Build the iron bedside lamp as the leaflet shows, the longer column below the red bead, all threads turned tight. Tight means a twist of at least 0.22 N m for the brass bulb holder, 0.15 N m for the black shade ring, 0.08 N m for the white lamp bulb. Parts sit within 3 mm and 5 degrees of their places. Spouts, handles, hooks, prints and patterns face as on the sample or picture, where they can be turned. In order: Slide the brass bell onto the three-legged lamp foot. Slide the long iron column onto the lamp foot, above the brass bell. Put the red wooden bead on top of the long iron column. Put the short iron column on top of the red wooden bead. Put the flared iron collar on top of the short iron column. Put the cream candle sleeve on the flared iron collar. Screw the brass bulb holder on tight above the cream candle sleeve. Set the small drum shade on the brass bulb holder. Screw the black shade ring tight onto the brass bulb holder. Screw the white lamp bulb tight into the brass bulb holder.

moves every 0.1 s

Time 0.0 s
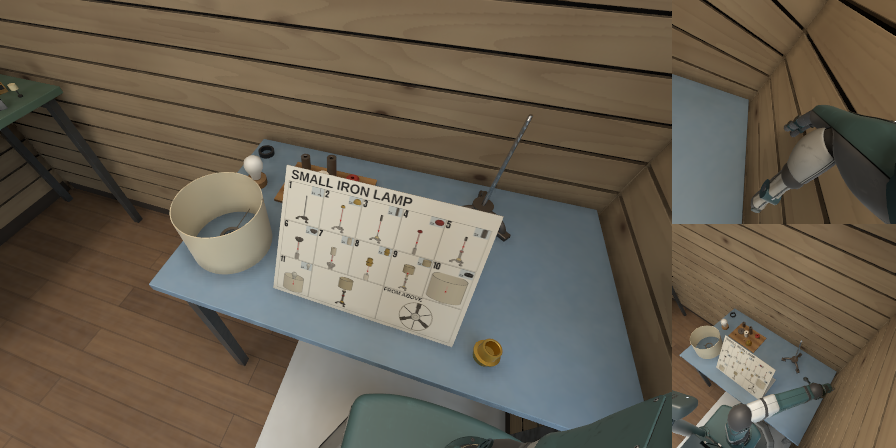C550 R650598327500600500579500561096t515488623i521606624m504606625e561529253

R500501500
Rm500498500
Ri498500500m500481499
Ri496500500m500456485
Ri495500500m501445462
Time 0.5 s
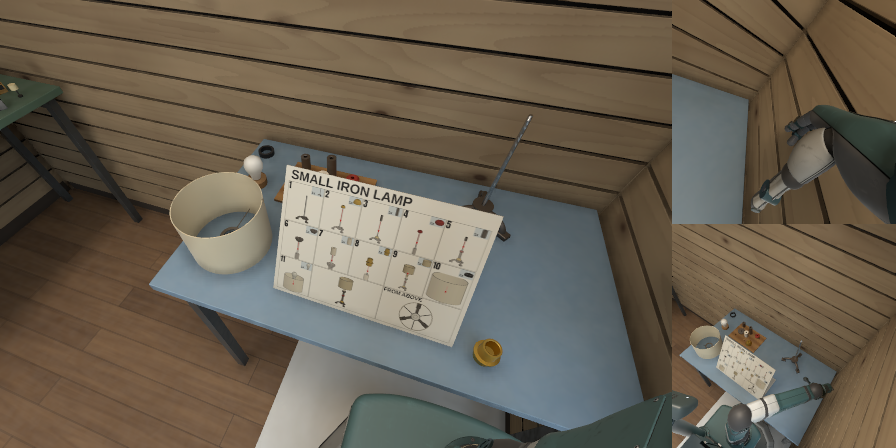C550 R650598327500600500579500561085t515488623i518605624m504571617e561529253

Rm502460457
Ri498500500m502483470
hold
Rm500499494
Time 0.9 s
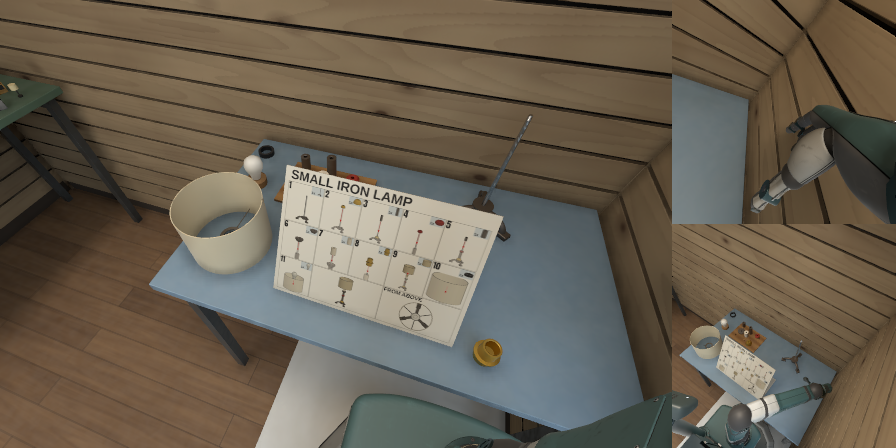C550 R650598327500600500579500561072t515488623i516605624m506544579e561529253

Rm500500495
R500500500
R500497500e500495500
R500492500e500490500
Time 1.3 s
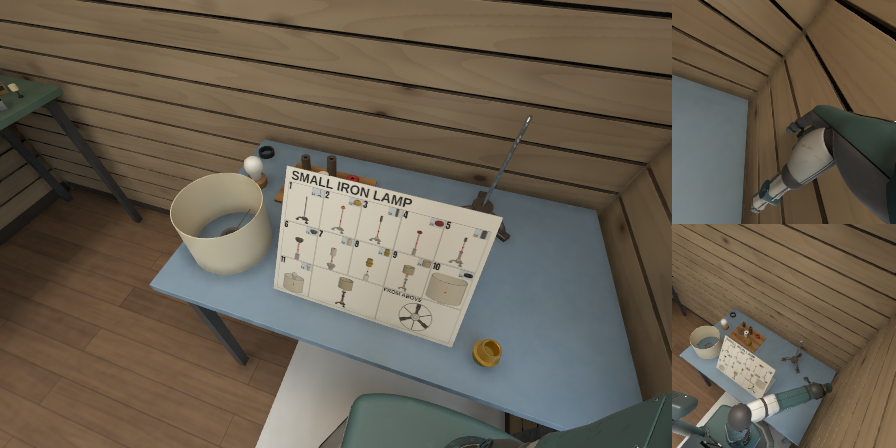C550 R650598327500600500579500561072t515488623i516605624m506544575e561530253

R500487500e500485500
R500483500e500482500
R500479500e499480499
R500476500e499479499
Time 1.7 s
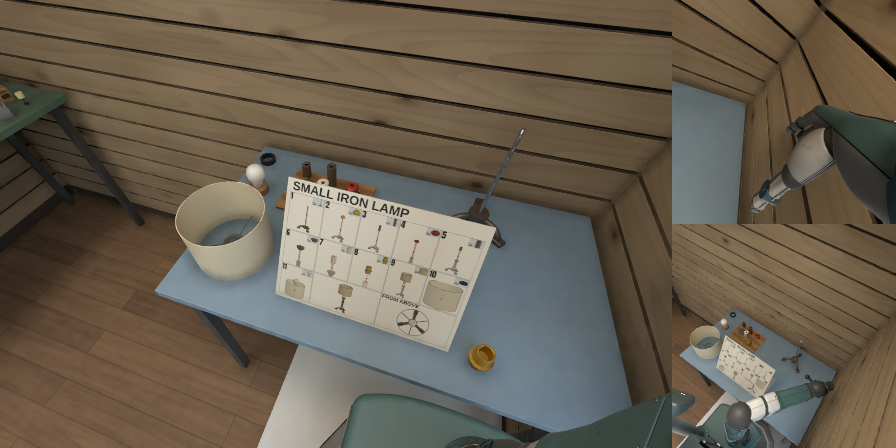C550 R650597327500600500579500561072t515488623i516605624m506544575e561530253

R500476500e499479499
R500479500e499479499
R500481500e499479500
R500481500e499479500
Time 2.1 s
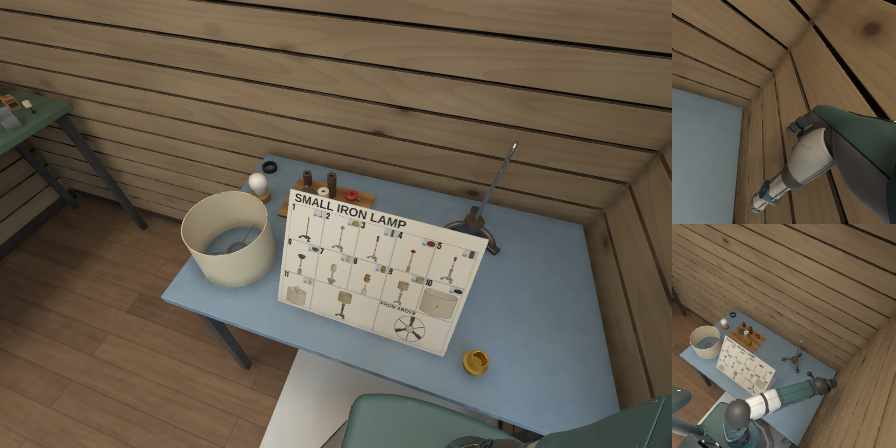C550 R650596327500600500579500561072t515488623i516605624m506544575e561530253

R500480500e499479499
R500481500e499479500
R500481500e499479500
R500482500e500479500
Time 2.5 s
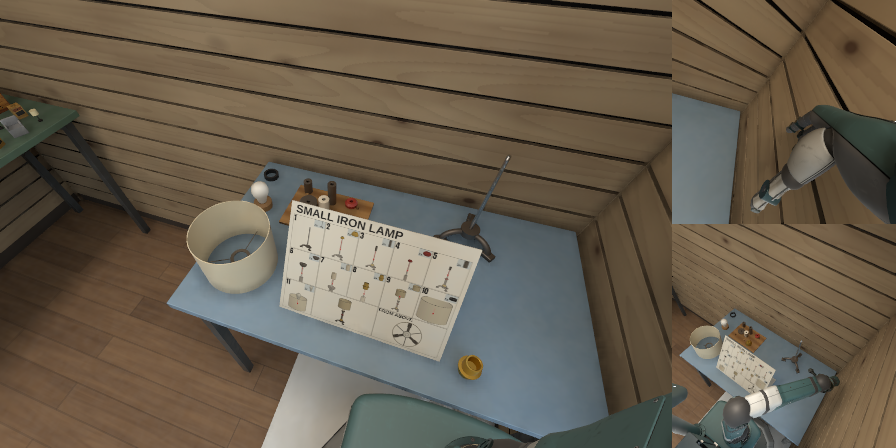C550 R650596327500600500579500561072t515488623i516605624m506544575e561530253

R500480500e499479499
R500480500e499479499
R500480500e499479499
R500481500e500479500
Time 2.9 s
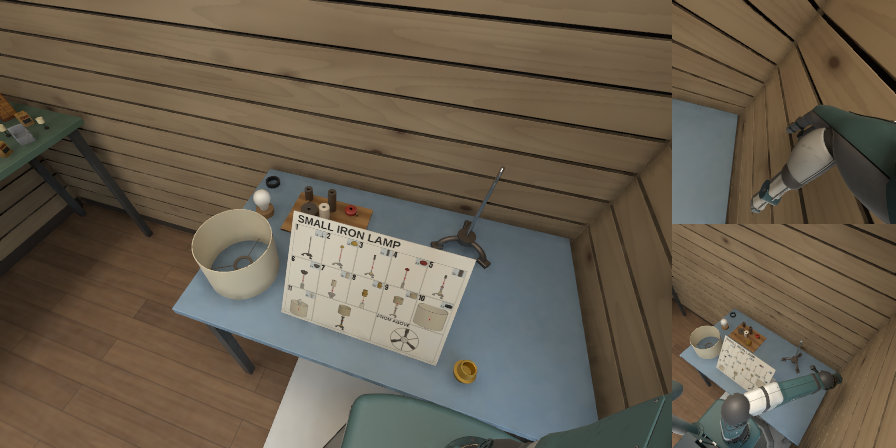C550 R650596327500600500579500561072t515488623i516605624m506544575e561530253

R500481500e499479500
R500480500e499479499
R500480500e499479499
R500480500e499479499
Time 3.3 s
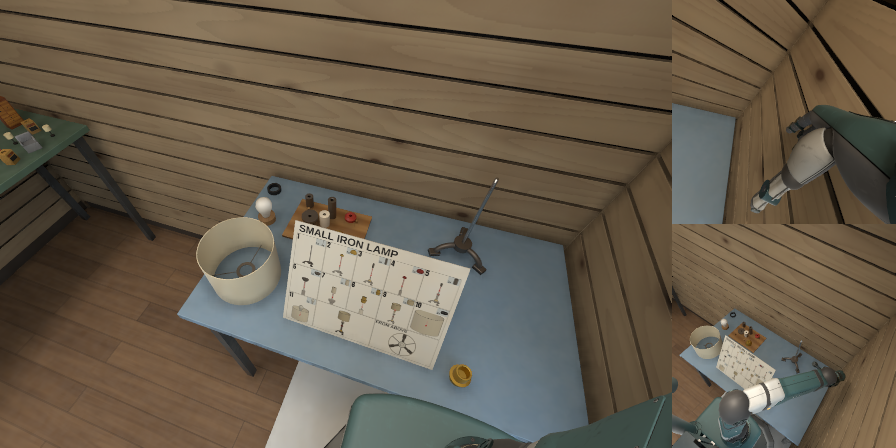C550 R650596327500600500579500561072t515488623i516605624m506544575e561529253

R500481500e499479500
R500481500e499479500
R500481500e500479500
R500481500e499479500
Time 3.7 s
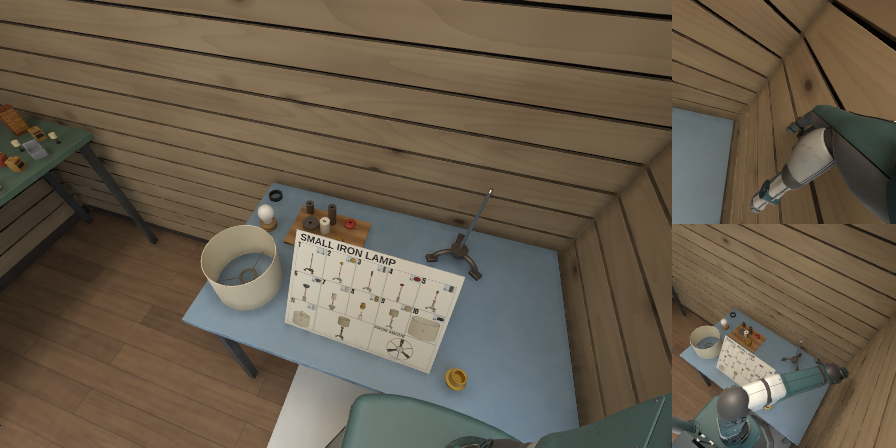C550 R650597327500600500579500561072t515488623i516605624m506544575e561530253

R500480500e499479499
R500481500e499479500
R500483500e500479500
R500488500e500481500
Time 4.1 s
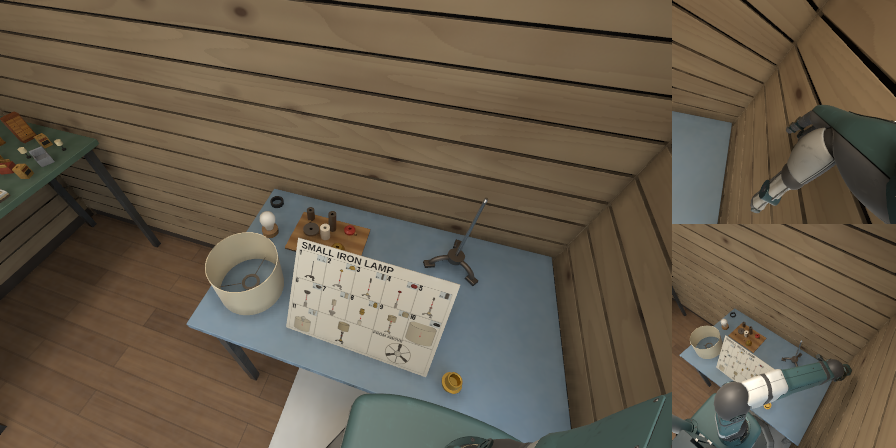C550 R650597327500600500579500561072t515488623i516605624m506544575e561530253

R500493500e500487500
R500497500
hold
hold
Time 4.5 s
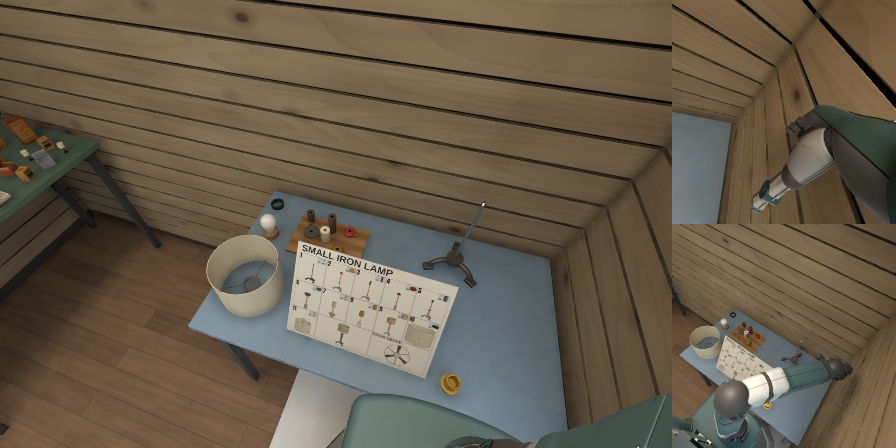C550 R650598327500600500579500561072t515488623i516605624m506544575e561529253

hold
hold
B497500503
B487500515
B472499532
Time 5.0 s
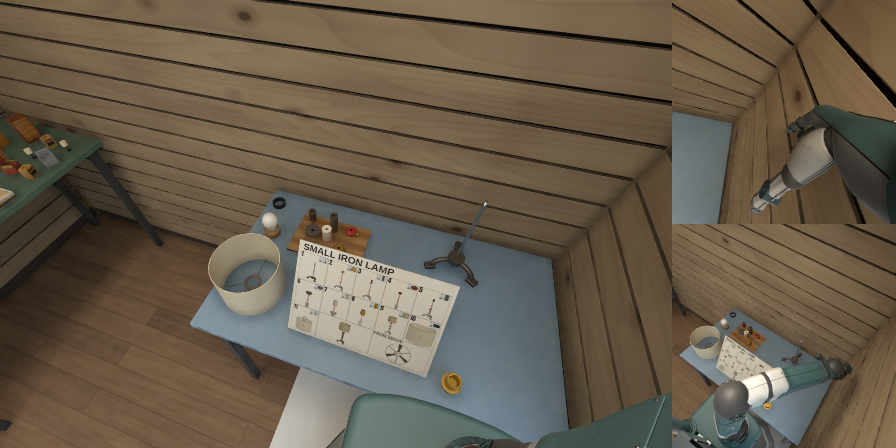C551 R650599327500600500579500561072t515488623i516606624m506544575e561529252

R498499497 B458498549
B449497558
R499500499 B447497560
B452498554
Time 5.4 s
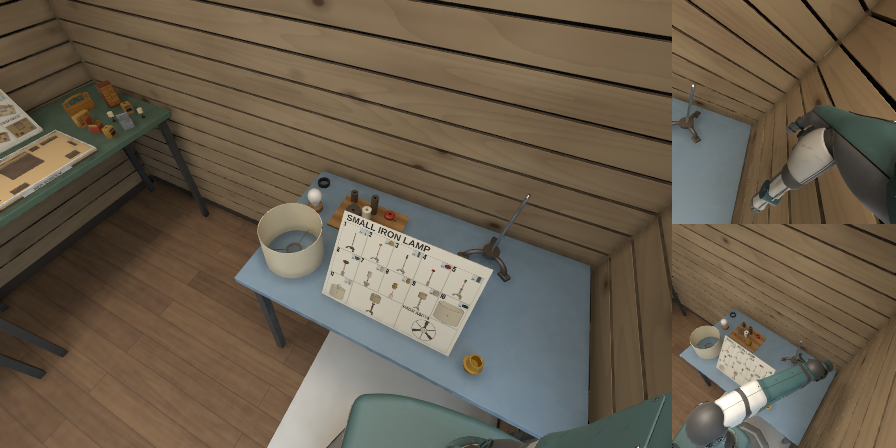C550 R650598327500600500579500561072t515488623i516606624m506544575e562529253

B462498543
B476499527
R501502502 B491500510
R502503502 B500500504
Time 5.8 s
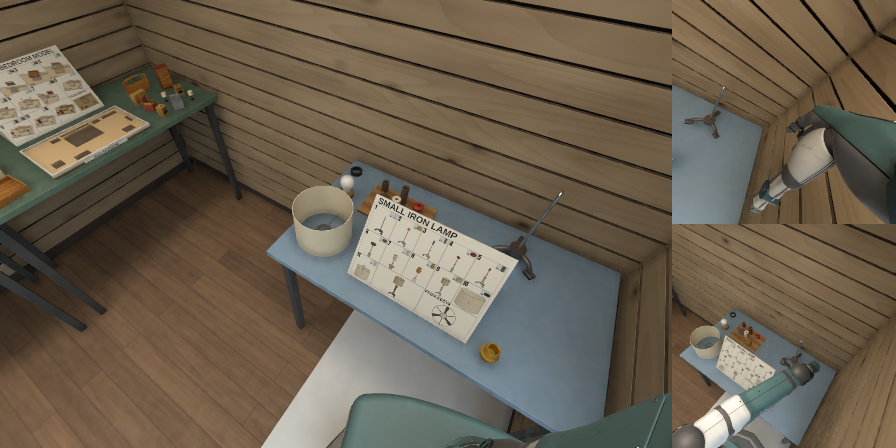C550 R650598327500600501579500561072t515488623i516606624m506544574e562529254

B502500512
R500501500 B501500522
B500500531
R499500500 B500500537
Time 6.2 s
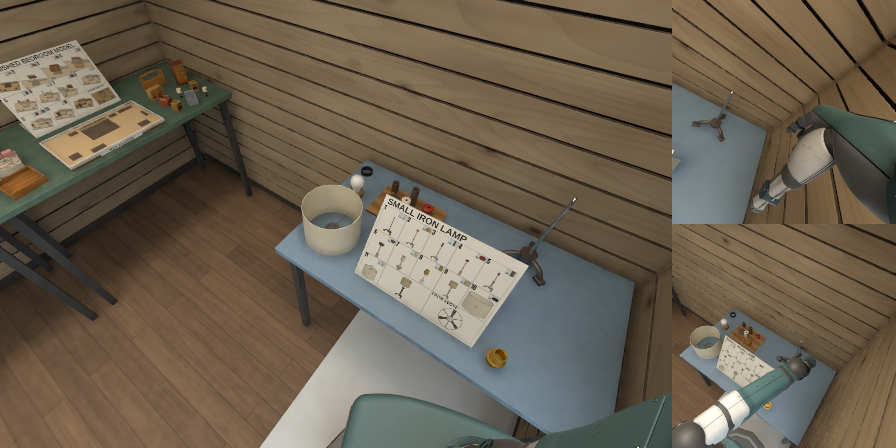C550 R650598327500600500579500561072t515488623i516606624m506544574e561529253

B500500544
B500500550
B500500557
B500500562
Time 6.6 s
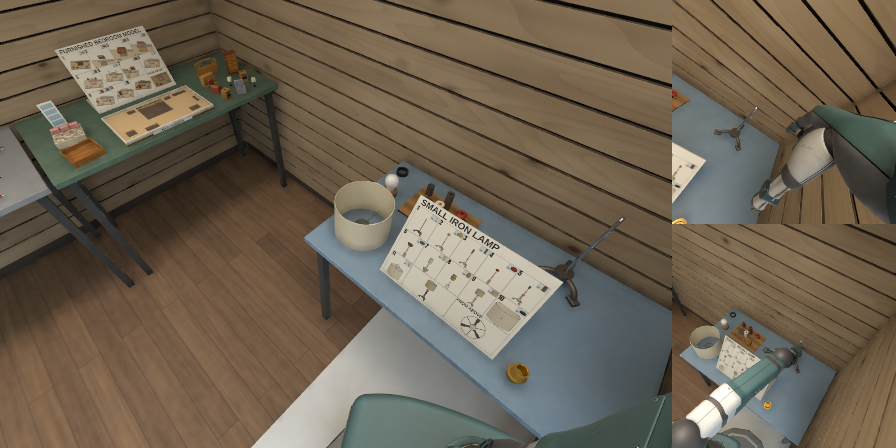C550 R650598327500600500579500561072t515488623i516606624m506544574e561529253

R500501501 B500500567
B500500572
B500500576
B500500579
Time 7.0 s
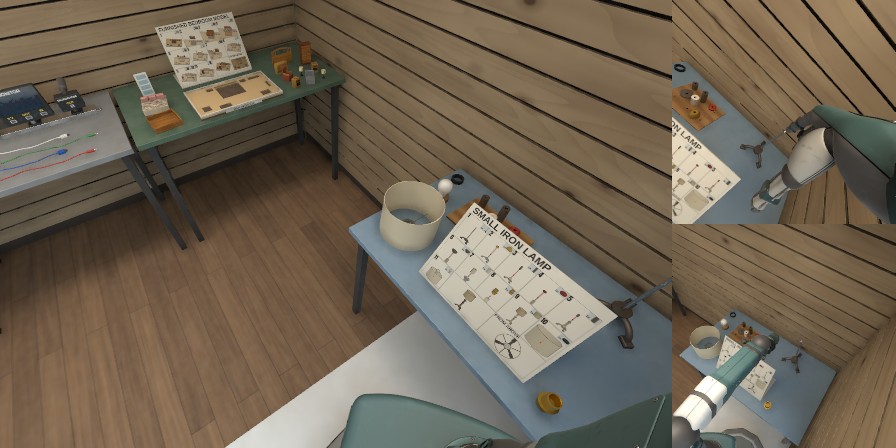C550 R650598327500600500579500561072t515488623i516606624m506544574e561529253

B500500581
B500500582
B500500583
B500500584
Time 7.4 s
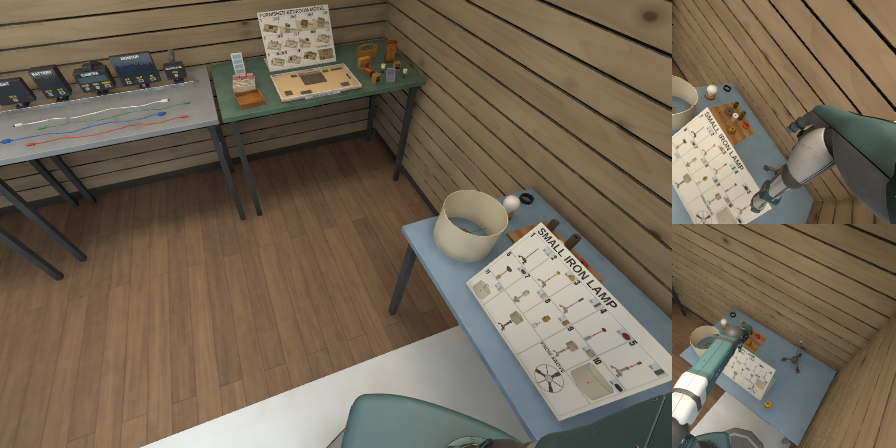C550 R650598327500600500579500561072t515488623i516606624m506544574e561529253

B500500584
B500500582
B500500580
B500500577
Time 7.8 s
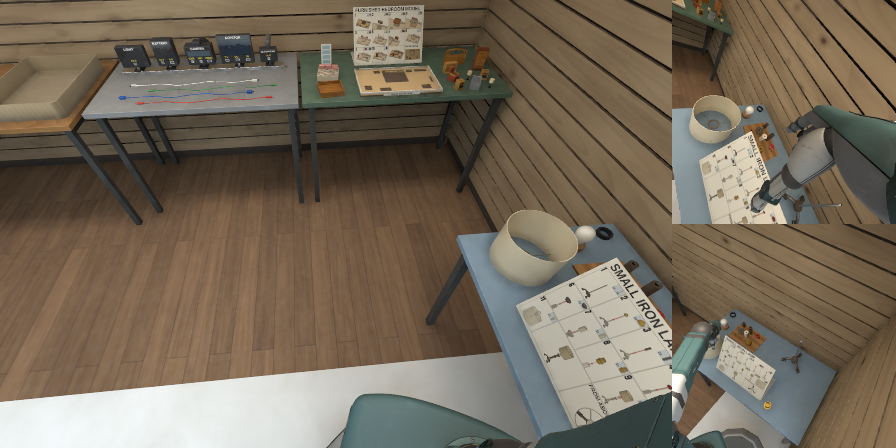C550 R650598327500600500579500561072t515488623i516606624m506544574e561529253

B500500573
B500500569
B500500564
B500500558
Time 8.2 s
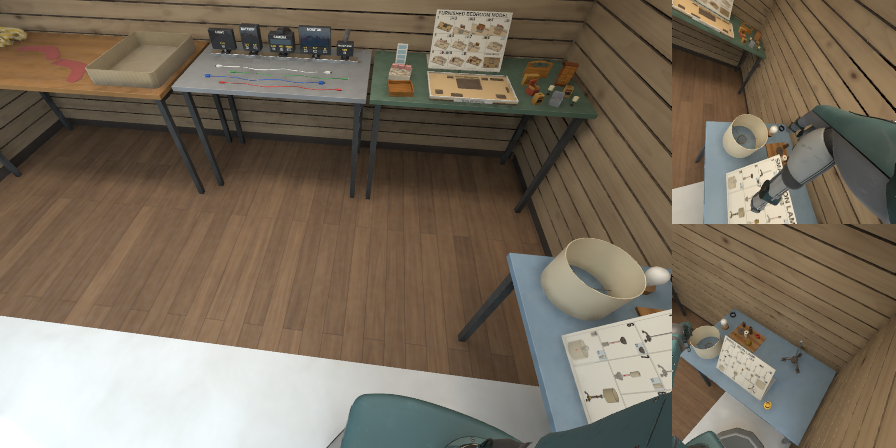C550 R650598327500600500579500561072t515488623i516606624m506544574e561529253

B500500553
B500500546
R500501500 B500500539
B500500532
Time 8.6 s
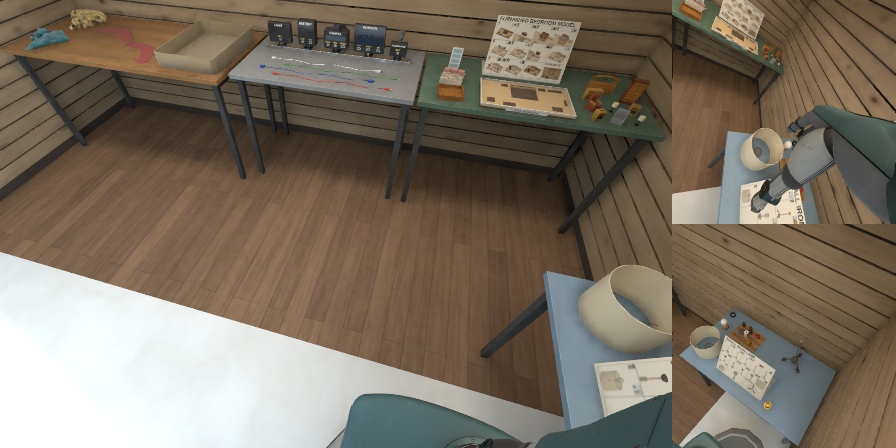C550 R650598327500600500579500561072t515488623i516606624m506544574e561529253

B500500525
R500501500 B500500517
R501501499 B500500509
B501500501
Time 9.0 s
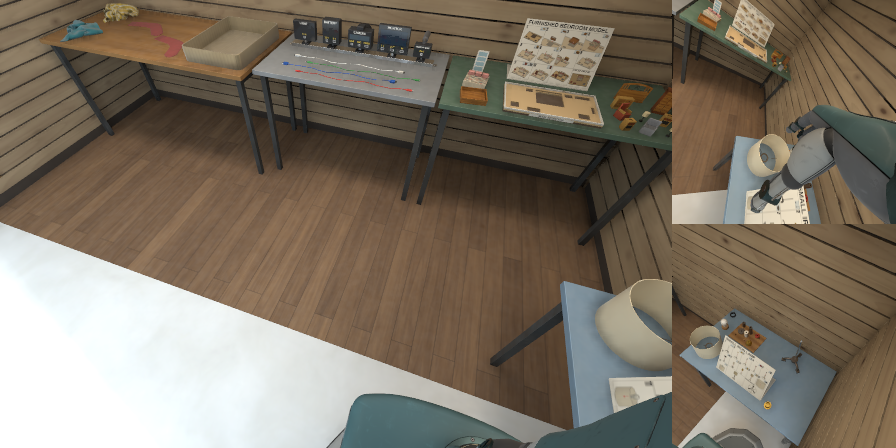C550 R650598327500600500579500561072t515488623i516606624m506544574e561529253

B503500493
B505500486
R500502501 B508500479
B511500473
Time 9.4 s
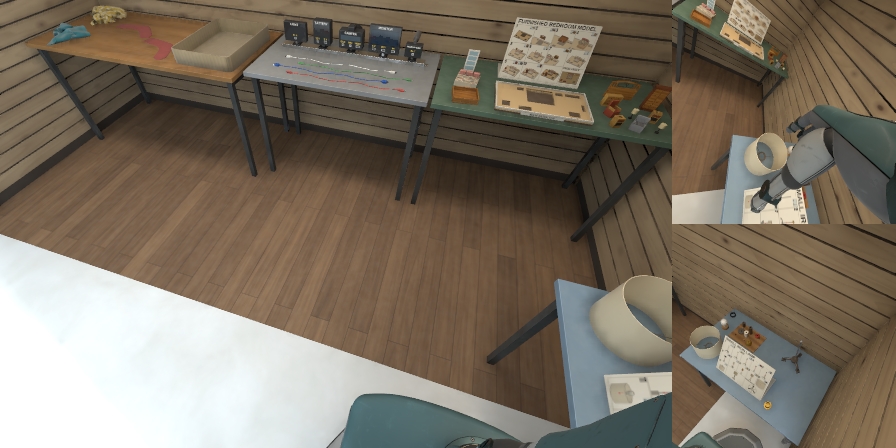C550 R650598327500600500579500561072t515488623i516606624m506544574e561529253

B514499467
R501501500 B517499461
B519499455
B521499450
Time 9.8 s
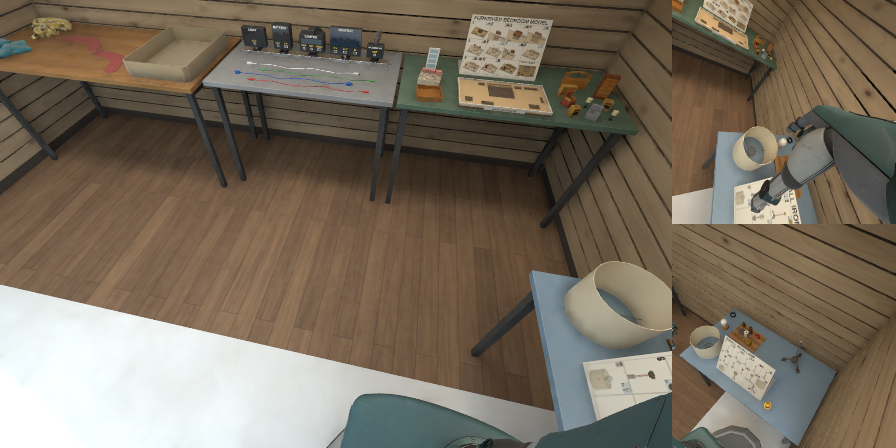C550 R651598327500600500579500561072t515488623i516606624m506544574e561529253

B524499444
B526498439
B528498434
R501502500 B529498432
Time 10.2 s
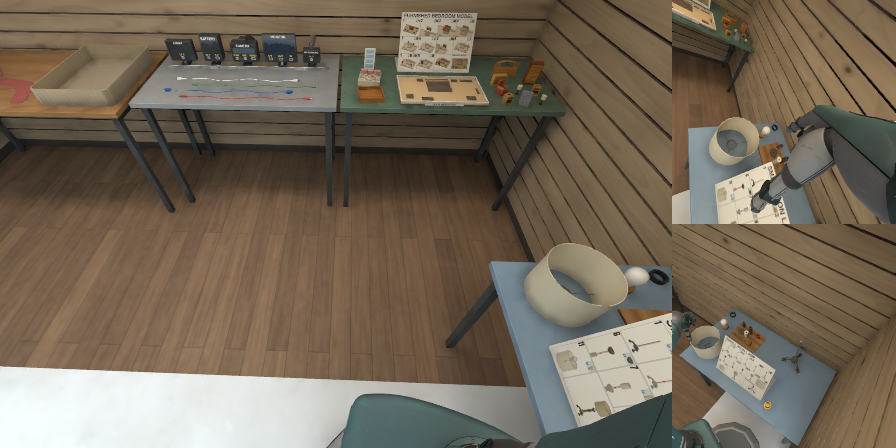C550 R651598327500600500579500561072t515488623i516606624m506544574e561529253

B531498428
R501501499 B532497424
B533497421
B535497420
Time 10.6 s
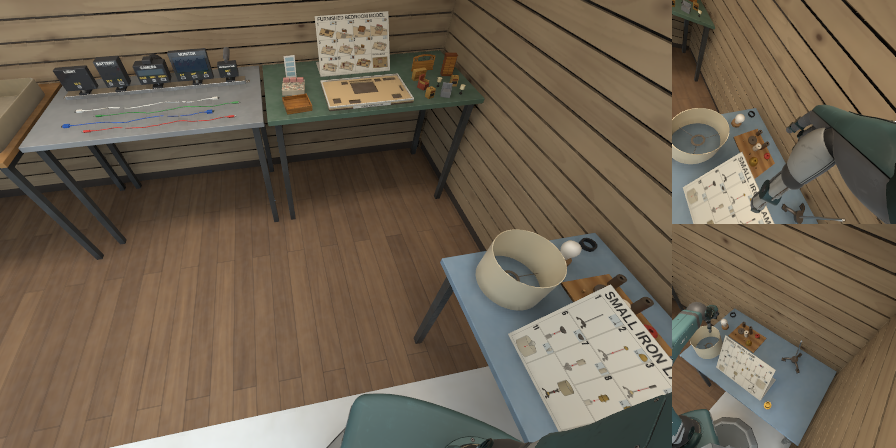C550 R651598326500600500579500561072t515488623i516606624m506544574e561529253

B535497419
B535497416
B536497416
B536497416
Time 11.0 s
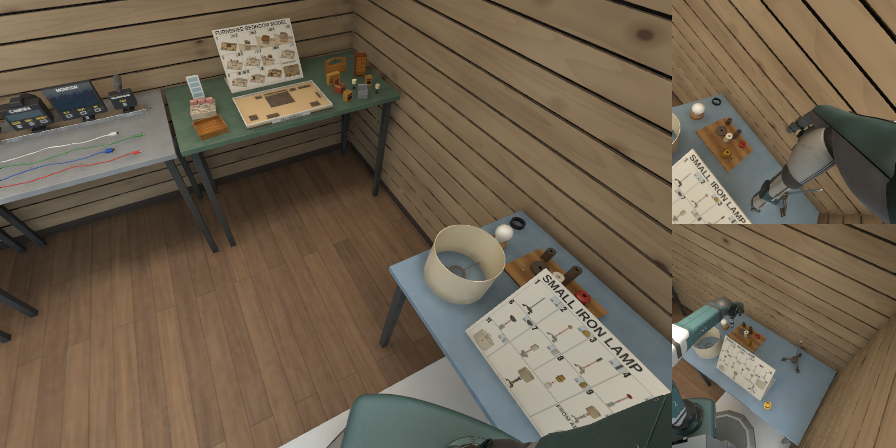C550 R651598326500600500579500561072t515488623i516606624m506544574e561529253

B535497416
B535497417
B534497420
B533497422
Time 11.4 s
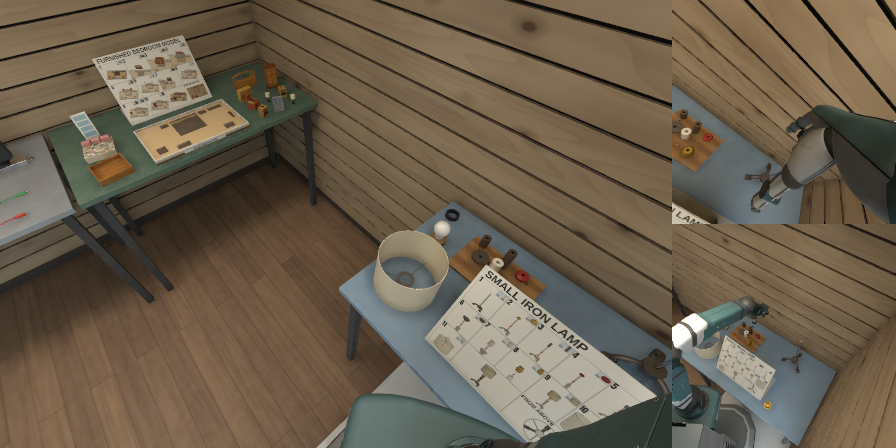C550 R651598326500600500579500561072t515488623i516606624m506544574e561529253

B532497425
B531497428
B529497432
B527497436
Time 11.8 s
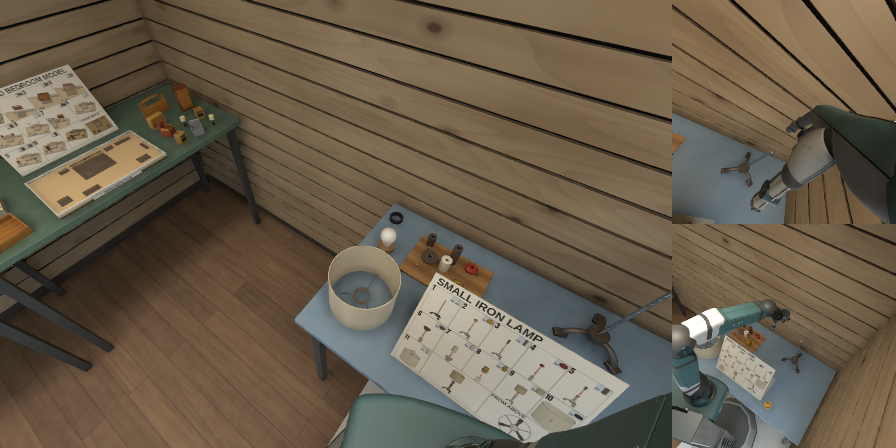C550 R651598326500600500579500561072t515488623i516606624m506544574e561529253

B526498441
R500501500 B524498447
B521498452
B518498457
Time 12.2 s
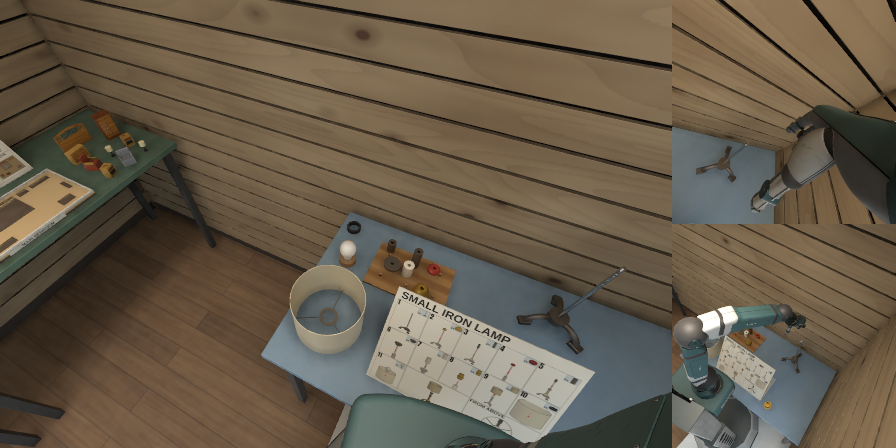C551 R651598327500600500579500561072t515488623i516606624m506544574e561529253

B516498463
B514499468
B511499475
R499501500 B508499481
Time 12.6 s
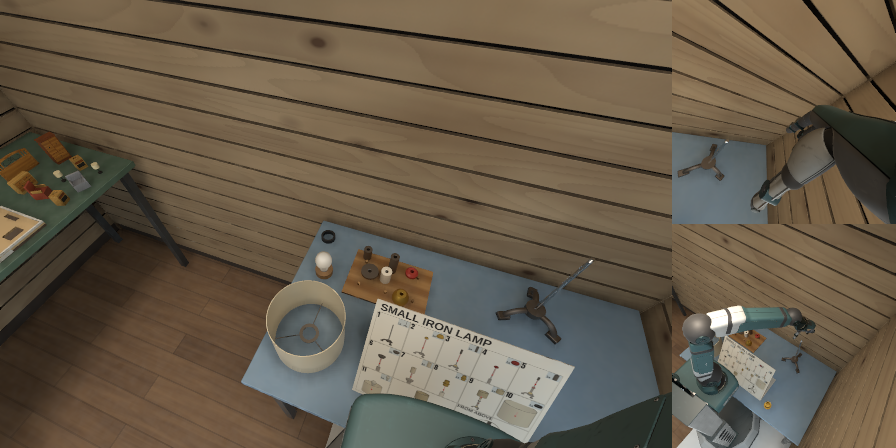C551 R651598327500600500579500561072t515488623i516606624m506544574e561529253

B505499486
hold
hold
hold
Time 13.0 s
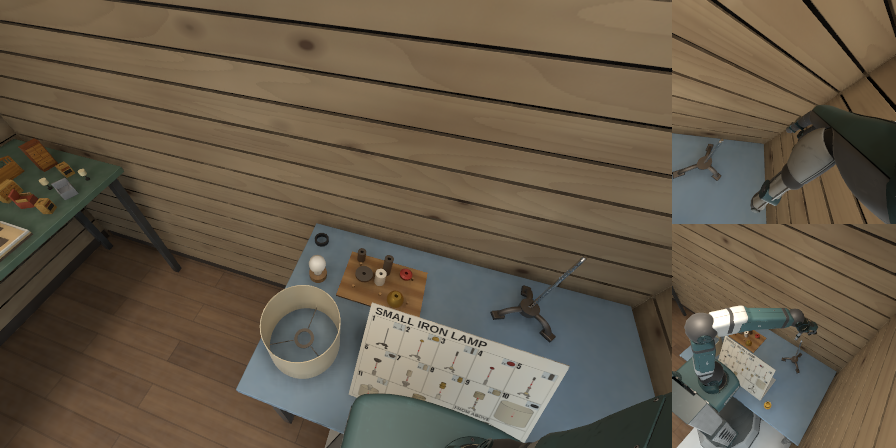C550 R650598327500600500579500561072t515488623i516606624m506544574e561529253

hold
hold
hold
hold
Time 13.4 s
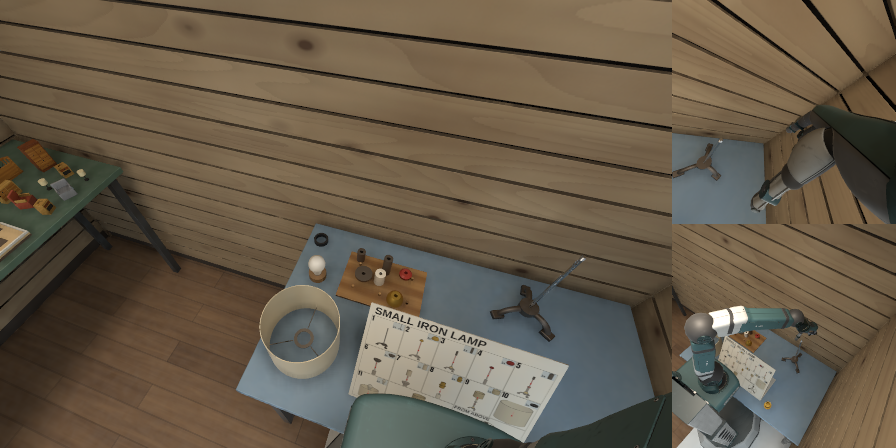C550 R650598327500600500579500561072t515488623i516606624m506544574e561529253

hold
hold
R497505503498497500500t500508502i500493502 B500500500
R494510507496493500500t500512501i500489501
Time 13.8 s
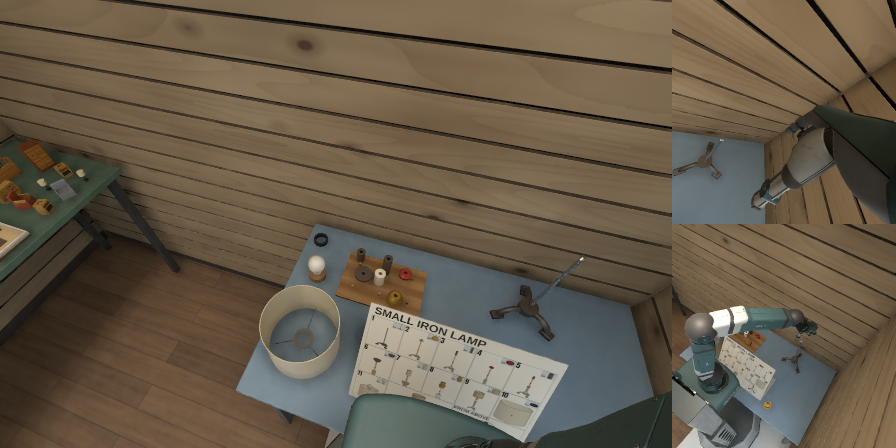C550 R650599328500600498577501563066t515492624i516601625m506544574e562529253

R489518513492487501500t500512501i500487501
R483525519488481501500t500511500i500489500
R476532525485474501500t500504500i500496500
R471538528483470501500t500514500i500486500m500500497
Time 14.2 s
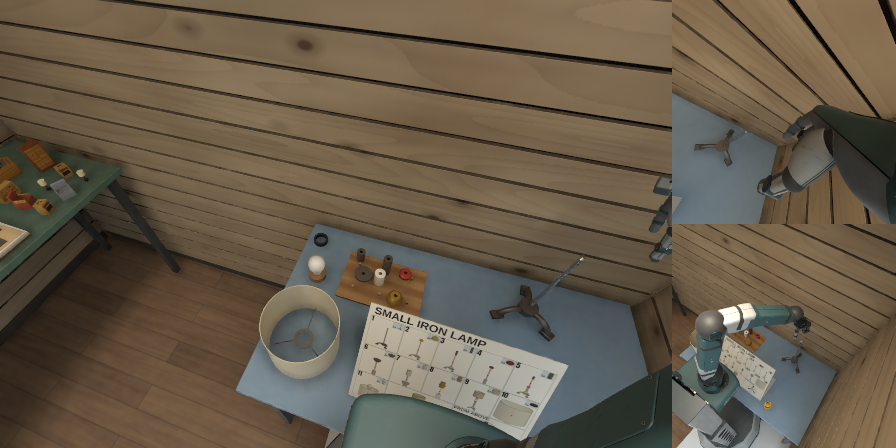C550 R642610335503598479553516583047t515504625i516589626m506544574e566530259

R468540529483468501500t500503500i500496500m500500499
R466541528484467502500t500512500i500488500m500500498
R464541526484466502500t500496500i500506500m500500502
R463541525485465502500
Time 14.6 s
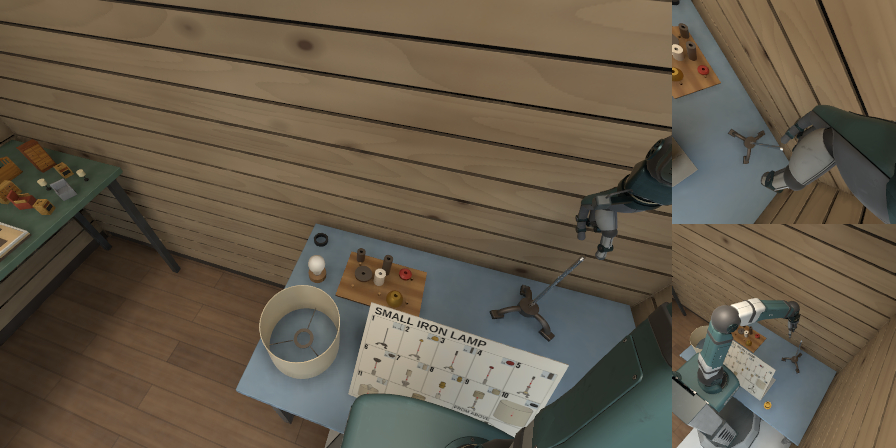C550 R628627345516590460507539592038t515510625i515583626m506544574e572534272

R463541523486465502500
R463541521486465503500
R462541519487465503500
R461541518487465504500
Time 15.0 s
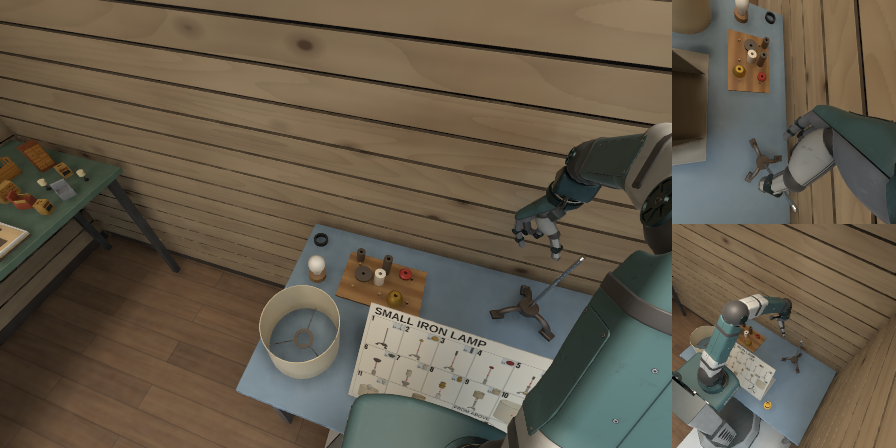C550 R613645354535583456460556573045t515506625i516588626m506544575e574541287

R461541515487465504500
R462541514488465505500
R463541512488465506500
R463540510488465506500
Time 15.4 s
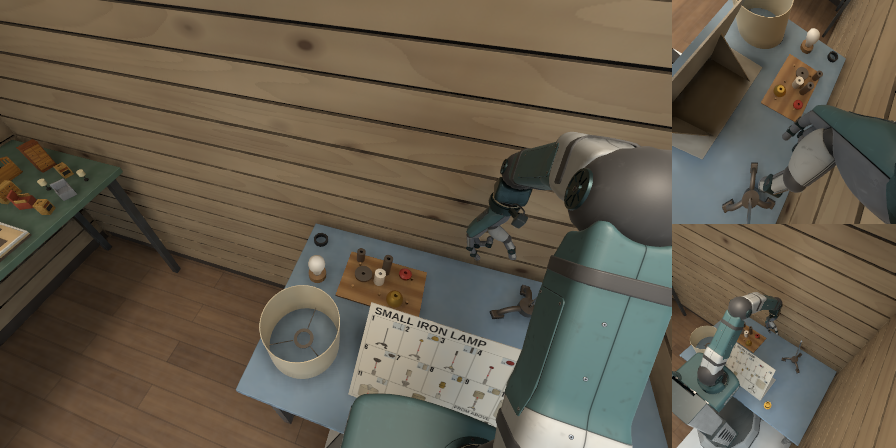C550 R597662360551578464427561531045t515506625i516588626m506544575e572552302

R463540508489465507500
R463540507489465508500
R464541506488465509500
R465541504488466510500
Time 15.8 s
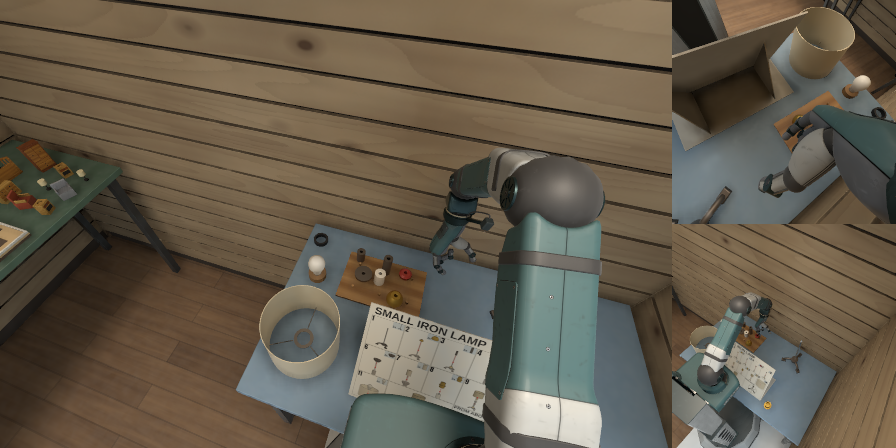C550 R580679363556580478418552478045t515506625i516588626m506544575e565565316

R465540503488467510500
R465540502488468511500
R465540501488468512500
R465540501487469513500
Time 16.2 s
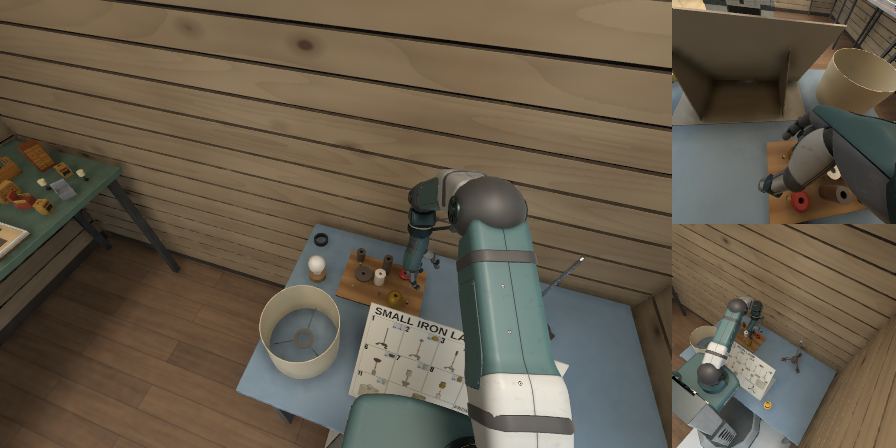C550 R564696364550586489433530433045t515506625i516588626m506544575e556582326

R466540500487470514500
R467540499487471514500
R473537498489477512500
R480533498492484509500
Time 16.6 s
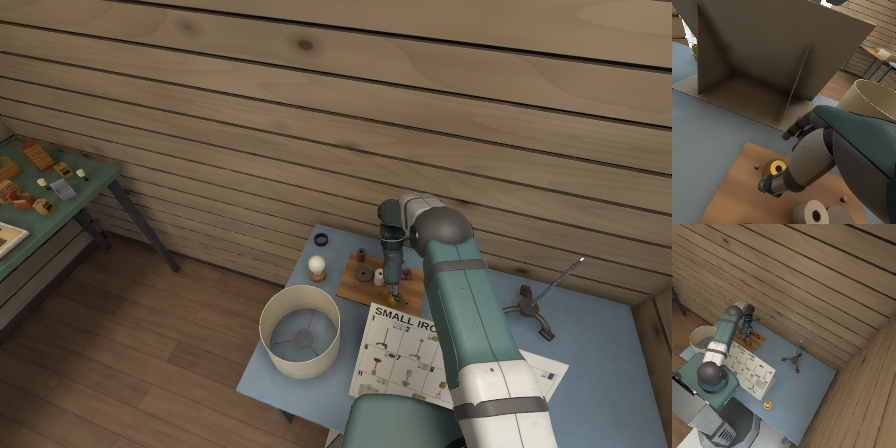C550 R551712364537592489460505408045t515506625i516588626m506544575e546603331

R490525499496491505500
R497516500
R501508501
hold
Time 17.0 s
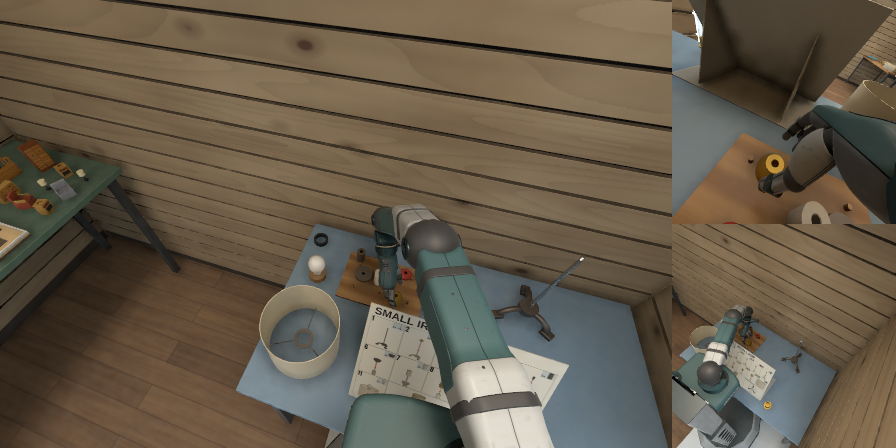C550 R549718364535593489465502406045t515506625i516588626m506544575e544612331

R500501500500500500500
hold
hold
R501504501
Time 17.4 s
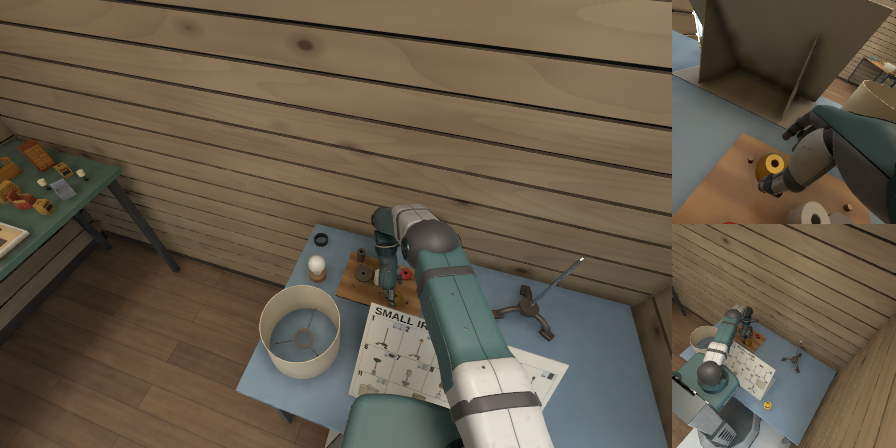C550 R549718364535593489465502406045t515506625i516588626m506544575e544612331

R501508502
R500513502
R500517502
R500517501
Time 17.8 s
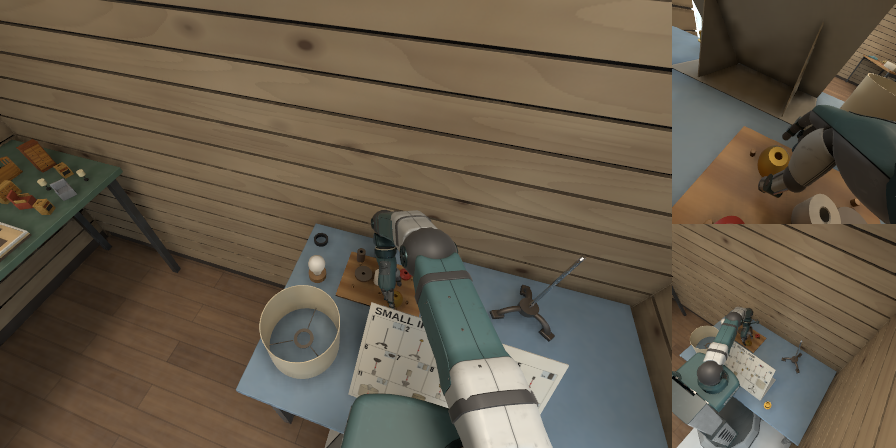C550 R549724364535593488465502406045t515506625i516588626m506544575e544618331

R500515500
R500512500
R500509500
hold
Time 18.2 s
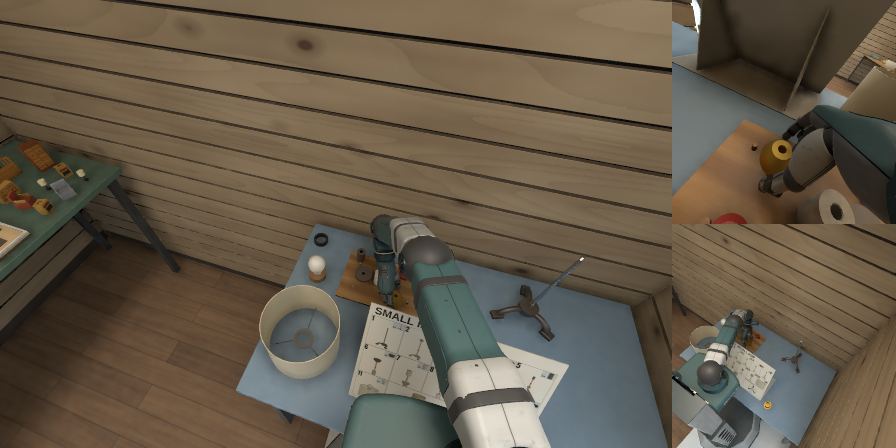C550 R549728364535593488465502406045t515506625i516588626m506544575e544624331

hold
hold
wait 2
R500502501
hold
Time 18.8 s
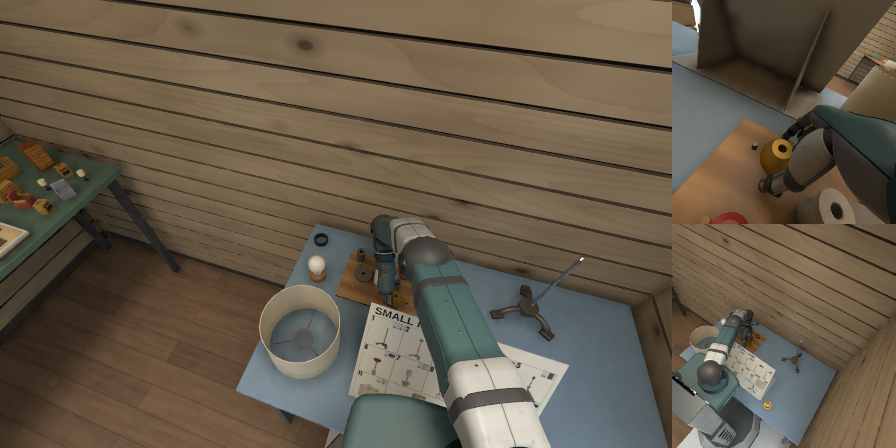C550 R549728365535593489465502406045t515506625i516588626m506544575e544624331

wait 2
Rt500503500i500496500
hold
Rt500503500i500496500
Rt500503500i500496500
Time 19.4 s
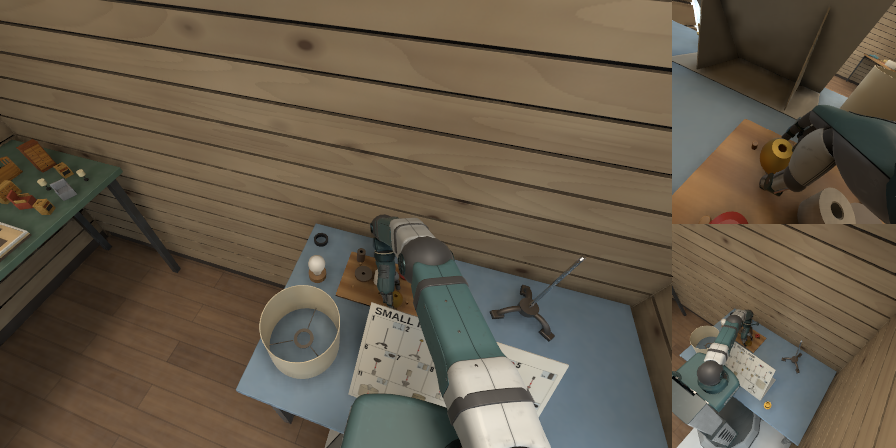C550 R549728365535593489465502406039t515509625i516583626m506544575e544624331

Ri500496500
Rt500503500i500496500
Rt500503500i500495500
Rt500503500i499500500
Rt500503500
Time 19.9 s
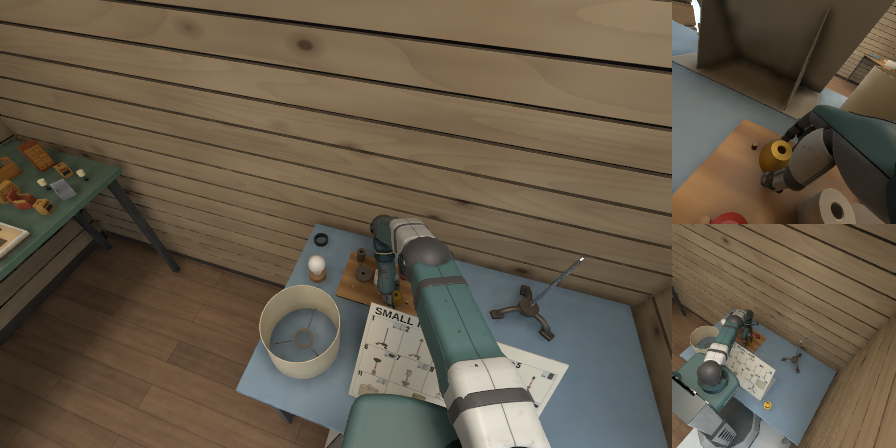C550 R549728364535593489465502406034t515512625i516579626m506544575e544624331

Ri500496499
Rt501512499i502485498m500500497
Rt501521496i502477495
R500499500t502525495i503476495m500500497
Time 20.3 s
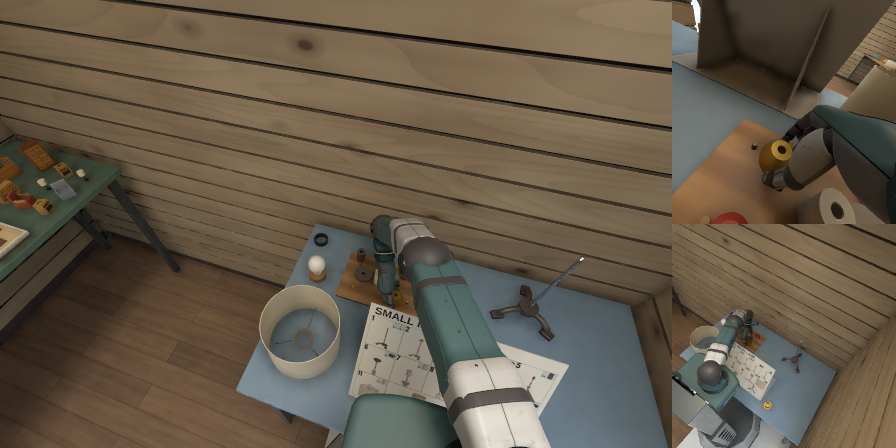C550 R549728364535593489465502406031t515515625i515577625m506544572e544624331

R500494500t502526494i503475494m500500497
R500485500502502498500i503474494m500500497
R499475500505507495500m500500497
R503466501509515490500m500500497
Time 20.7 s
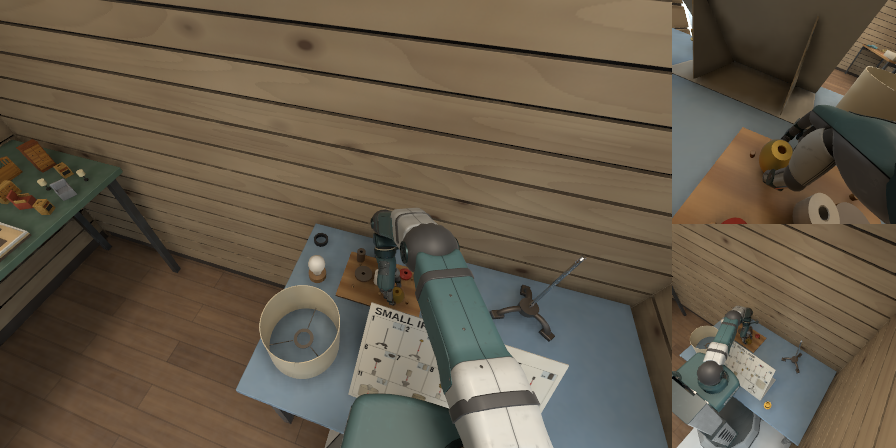C550 R549722364538592490461506408030t515515624i516577625m506544569e544615331

R509460503514525485500
R517460506516532483500t503525495m500500497
R524464508517536484500
R530468509516538485500m500500497
